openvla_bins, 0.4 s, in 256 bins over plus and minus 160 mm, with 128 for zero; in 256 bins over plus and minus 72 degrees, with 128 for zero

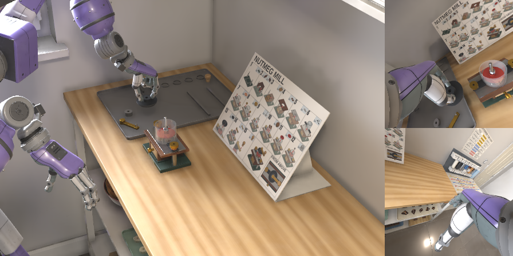R -271 147 1367, 0 85 53, 93 19 -30, 96, tips 15 -12 123, 21 106 124, 4 106 125, -13 107 122. L -147 -102 1958, 0 84 54, -90 24 -37, 12, tips 14 -29 124, 15 -66 125, 6 -45 63, -10 -43 56. Base. Camera 1120, 0 -84 -54

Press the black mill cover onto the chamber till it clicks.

128 128 128 128 128 128 255 128 128 128 128 128 128 128 128 128 128 128 128 166 141 58 127 130 129 0 128 128 128 128 128 128 128 128 128 128 128 128 128 128 128
